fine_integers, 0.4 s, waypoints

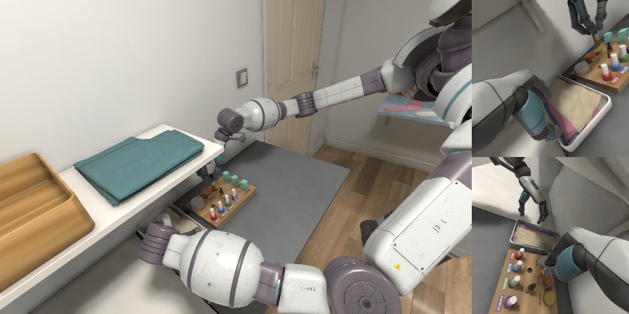R 818 100 164, 2 3 -100, 72 70 4, 3, tips 22 46 153, 30 68 155, 5 72 154. L 885 377 95, 15 -14 -98, -71 67 -20, 74, tips 21 -10 153, 30 -105 155, 5 -105 154. Base. Camera 474 752 755, 27 -78 -57, -96 -27 -9
81773,9962,16442,12185,28859,642,338,2167,4639,15344,3013,6834,15456,530,7200,15440,88514,37662,9486,-12090,27998,-2879,7437,2088,-1042,15279,2993,-10512,15467,540,-10527,15408,0,0,0

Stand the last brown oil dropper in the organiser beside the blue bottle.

81787,14042,11573,12274,28725,657,0,2164,5395,15133,2960,6494,15300,600,6834,15297,88504,37647,9517,-12087,28000,-2893,7466,2092,-1023,15278,2989,-10533,15467,545,-10547,15412,-1,-13,0
